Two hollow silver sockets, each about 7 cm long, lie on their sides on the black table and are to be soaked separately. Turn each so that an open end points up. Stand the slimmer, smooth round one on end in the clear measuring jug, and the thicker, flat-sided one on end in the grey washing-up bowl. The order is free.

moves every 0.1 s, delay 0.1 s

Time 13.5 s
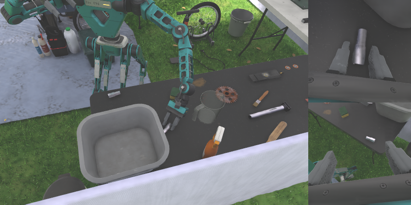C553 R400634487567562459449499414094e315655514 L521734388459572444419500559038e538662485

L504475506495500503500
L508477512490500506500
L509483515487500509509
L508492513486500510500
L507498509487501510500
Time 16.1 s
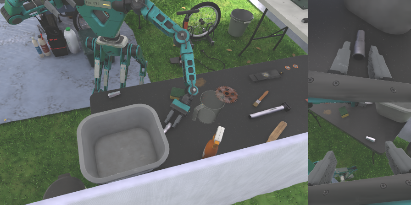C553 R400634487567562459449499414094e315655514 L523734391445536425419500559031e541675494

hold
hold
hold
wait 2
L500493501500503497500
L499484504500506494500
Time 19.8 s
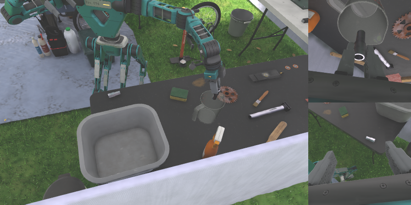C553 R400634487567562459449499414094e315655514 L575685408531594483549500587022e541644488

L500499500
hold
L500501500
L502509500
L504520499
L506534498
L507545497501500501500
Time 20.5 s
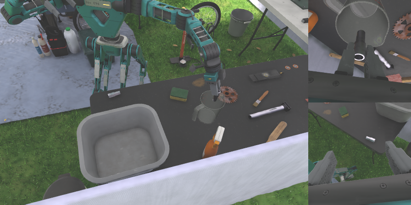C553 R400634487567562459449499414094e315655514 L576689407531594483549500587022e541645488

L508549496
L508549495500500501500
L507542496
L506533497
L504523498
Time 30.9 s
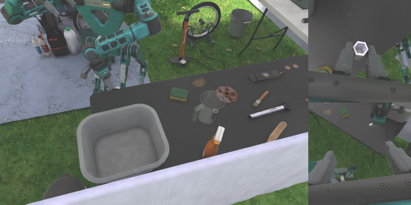C553 R400634487567562459449499414094e315655514 L448702428524596487440525576027e501635464

L517475474488496513500
L519476471488495513500
L520478469488495513500
L521480467488495514500
L523482466489495514500
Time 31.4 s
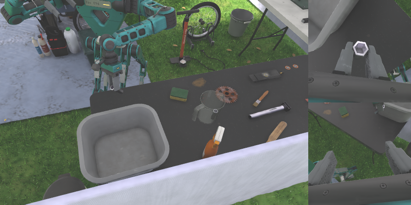C553 R400634487567562459449499414094e315655514 L457689413501594466427525564027e518633472

L525485464489495514500
L526488462489495514500
L527492461490494514500
L528496460491493515500
L526501459491493515500
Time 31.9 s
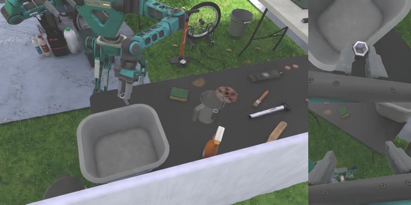C553 R400634487567562459449499414094e315655514 L471681392481583447416514552027e529638477

L525506461492493513500e500511498
L518509471494495510500e498508497
L509508482496497507500
L503505491
hold
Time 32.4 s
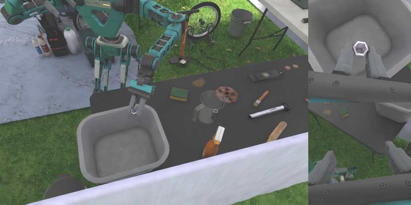C553 R400634487567562459449499414094e315655514 L482684374471570435409501542027e530644477

hold
hold
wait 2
L499507497
L497516493
L495528488
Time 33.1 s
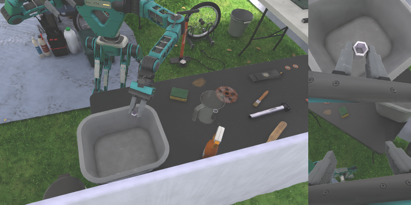C553 R400634487567562459449499414094e315655514 L482686373470570435409500542027e529645476

L492537485
L492542483
L492542481
L492541481
L492538481
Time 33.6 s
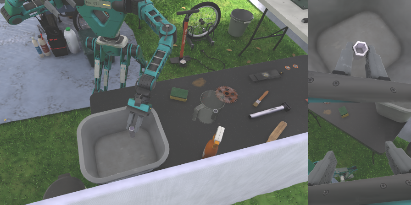C553 R400634487567562459449499414094e315655514 L478706365470570435409500542027e518655469

L493531485
L495524490
L498517494
L499513497
L499509498
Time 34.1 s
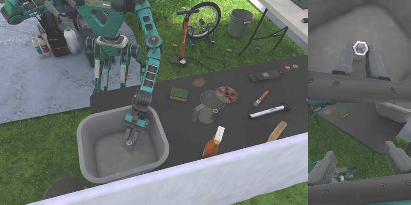C553 R400634487567562459449499414094e315655514 L475722358470570435409500542027e502666464

L500506500
hold
hold
L500500500500500500500
hold
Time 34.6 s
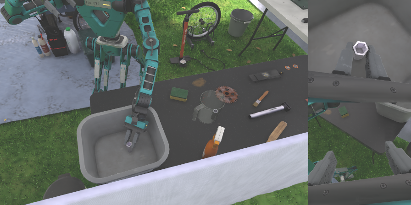C553 R400634487567562459449499414094e315655514 L475724357470569434409501542027e500668464

hold
hold
L500501500500500500522
hold
hold
hold
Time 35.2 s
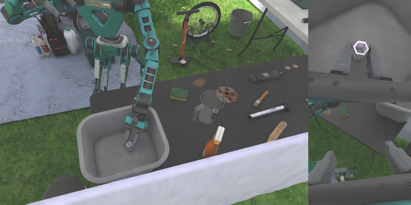C553 R400634487567562459449499414094e315655514 L475724357470569434409501542036e500668464

hold
hold
L500499500
L501495502501500500500
L503490505
L504480509
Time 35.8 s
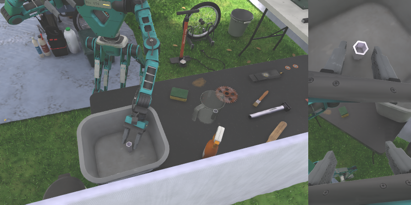C553 R400634487567562459449499414094e315655514 L475723357470570435409500542049e501667464

L506470513
L508461518
L508456521
L508454522
L508454523501500501511
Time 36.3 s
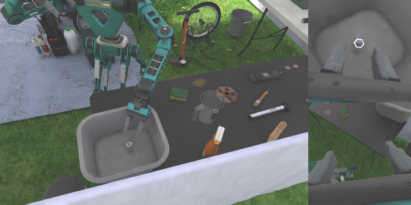C553 R400634487567562460449499414094e315655514 L479706365471570434409501541049e519655470

L508456524
L507458524500500500500
L505467521
L503478516
L501489508
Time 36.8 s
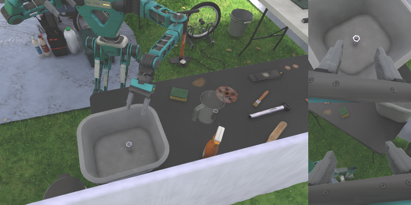C553 R400634487567562459449499414094e315655514 L483683378471570434409500541060e533645480

hold
hold
L500500500
hold
hold
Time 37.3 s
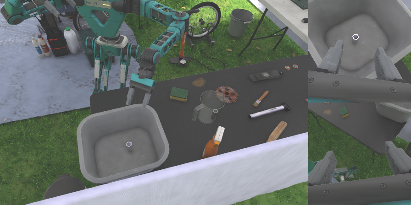C553 R400634487567562459449499414094e315655514 L483680380471570435409500541060e534644481

hold
hold
hold
hold
hold
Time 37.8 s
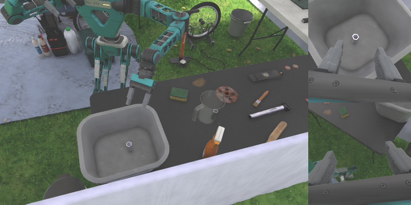C553 R400634487567562459449499414094e315655514 L483680380470570435409500541060e534644481

done
